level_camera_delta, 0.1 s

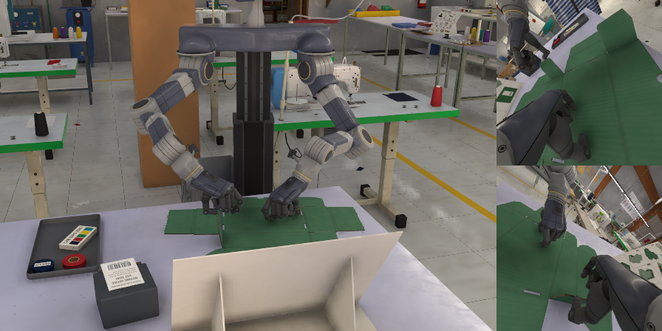R -65 657 1308, 15 99 -4, 96 -15 -21, 23, tips 15 20 106, 17 73 107, 6 44 72, -10 41 63, -21 40 57. L 100 733 1430, 0 100 -1, 88 0 47, 31, tips 15 -16 107, 16 -79 107, 6 -44 75, -10 -40 66, -21 -39 60. Base. Camera 732, 0 36 93, 100 0 0

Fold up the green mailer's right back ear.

R524511500501500500493t501505499i501495499m500500497r500500497l500500498 L500513500501501500501t498501501i500501501m500500500r499500500l500500500 B500500500
